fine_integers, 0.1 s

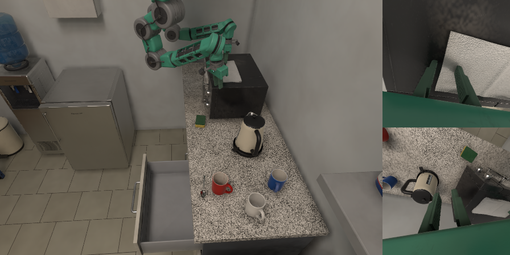R 243 -356 1294, 17 10 -98, -52 85 0, 24. L 375 146 1172, 0 -5 -100, -1 -100 5, 40. Base. Camera 29 -1355 1953, 5 73 -69, 100 -6 1
24300,-35557,129383,-8036,28350,800,2428,37544,14603,117241,30886,-219,-71,4003,0,0,0

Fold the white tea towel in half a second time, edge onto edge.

24304,-35569,129403,-8036,28352,799,2428,37461,14545,117042,30816,-223,18,3,0,3,0
